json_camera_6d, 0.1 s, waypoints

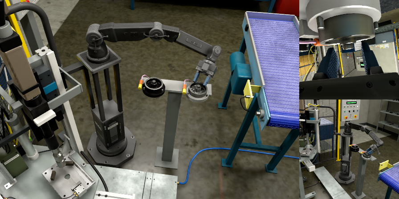R 268 -92 1376, -43 90 -3, 85 39 -35, 47. Camera 1056, 2 -69 -72
{"arm": {"position": [0.268, -0.092, 1.376], "rotation": [0.307, 0.177, 0.935, 0.849, 0.394, -0.353], "gripper": 0.047}}

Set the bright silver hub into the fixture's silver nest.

{"arm": {"position": [0.263, -0.082, 1.378], "rotation": [0.291, 0.216, 0.932, 0.849, 0.390, -0.355], "gripper": 0.047}}
